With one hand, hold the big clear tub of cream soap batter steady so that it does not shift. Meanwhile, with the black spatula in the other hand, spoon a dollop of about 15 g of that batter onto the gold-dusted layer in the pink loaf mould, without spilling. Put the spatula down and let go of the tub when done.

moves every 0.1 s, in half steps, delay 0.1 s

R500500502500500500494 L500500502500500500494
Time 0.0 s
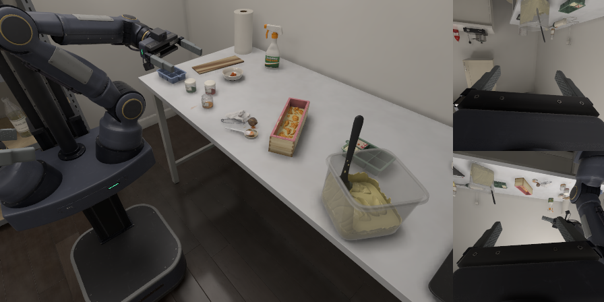C542 R411570338567542562427518566110e315534354 L469577432581520444557496582110e378544405

R523514509493502496500 L524496488506502500500
R561540520481504490487 L562490466516506504489
R589556527474506486500 L588488449520510505500e532482506
R598560529471506482481 L595488443522512505494e544478510
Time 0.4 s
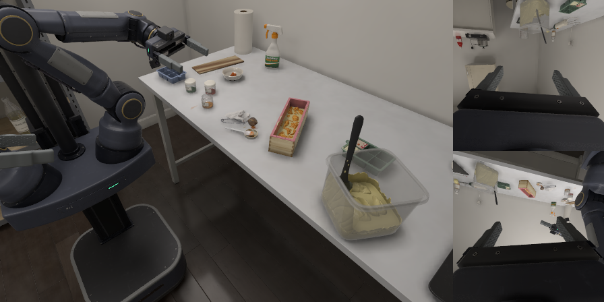C542 R419576340570544557429527566104e316534353 L478575428578525443560492580099e379543405

R597558527471508482500 L591494442522512505500e546478511
R595556528471508482493 L588504441522510505495e548480511
R595554528471508482500 L585514436522510505500e552480510
R595552526471508482493 L581522435522510505494e555482507
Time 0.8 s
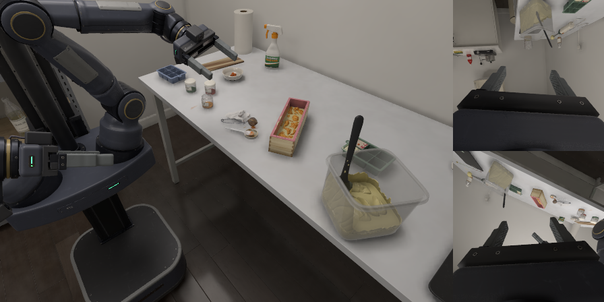C542 R440588346578545544437548561084e325535347 L497575414572538442567482572088e389539407

R597550527470508481500 L574534434524512504500e557486504
R598548529469508481493 L565548437524512506492e555488507
R587540526471508482500 L548552445524510504500e545486524
R569530522478506485500 L533548457519510503500e535482535
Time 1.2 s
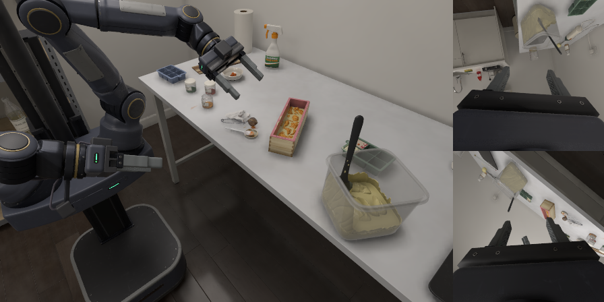C542 R461599351585542531448568551070e339538340 L512584400565551444574473562074e401535409

R556524517483506488500 L524542463517508504500e535488526
R554526520481504490492 L524542465517508504492e541490523
R565528521479504489500e565618395 L537544460522510505500e556490527
R575524521476506485500e581624420 L549542457524512506500
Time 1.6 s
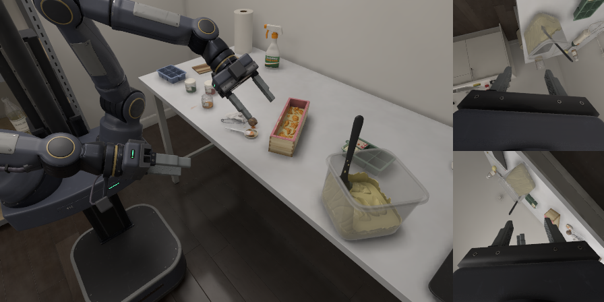C542 R474606356589539522455579541062e350551324 L519594392560561448579467553066e409532415

R560514516482506486500e568590458 L539530468519510503500e558504502
R527506510492504492500e534542486 L517516485e533494533
Re509512496 Le517484562
Le514486566
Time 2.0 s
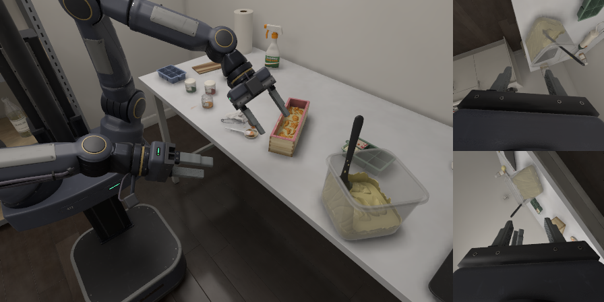C542 R484609358593534515463586534062e363569314 L526600386556568452582464544066e420532418

Le515490560
Le516496556
Le515498552
Le516500548
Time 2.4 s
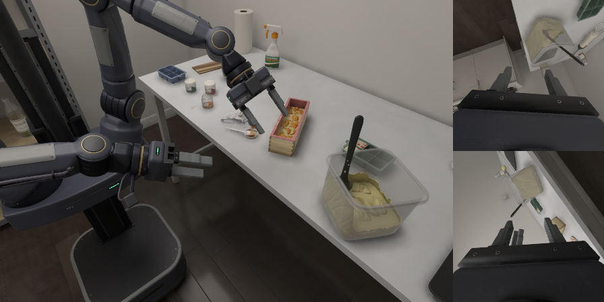C542 R484609358593534515463586534062e363569313 L526600386556567452582464544066e423529432

Le515500544
Le516502539
Le515504537
Le515504537
